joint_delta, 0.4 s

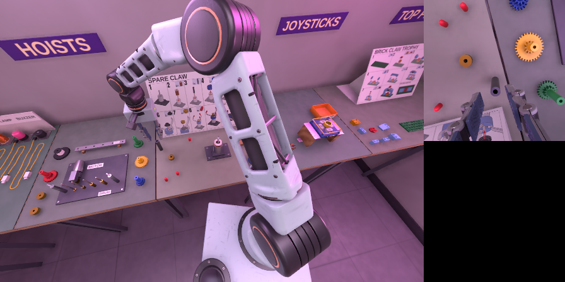R joints -33 42 30 88 -24 57 52, 363 441 970, 0 0 -100, -31 95 0, 38. Torso joints 395. Camera -9 143 1520, 56 6 -83, 11 -99 0

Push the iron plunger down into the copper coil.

R501501499502499493500500
